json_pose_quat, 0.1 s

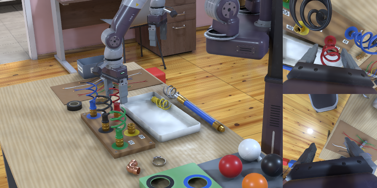R 413 27 178, 0 0 -100, 0 100 0, 94. L 347 512 106, -1 0 -100, 93 -37 -1, 76. Camera -513 1854 803, 45 -80 -40, -88 -47 -4
{"right": {"position": [0.413, 0.027, 0.178], "rotation": [0.001, 0.000, -1.000, 0.001], "gripper": 0.094}, "left": {"position": [0.347, 0.512, 0.106], "rotation": [0.002, -0.827, -0.562, 0.005], "gripper": 0.076}}

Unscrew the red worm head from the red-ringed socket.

{"right": {"rotation": [0.000, 0.000, -1.000, 0.001]}, "left": {"position": [0.347, 0.511, 0.104], "rotation": [0.002, -0.854, -0.520, 0.005]}}
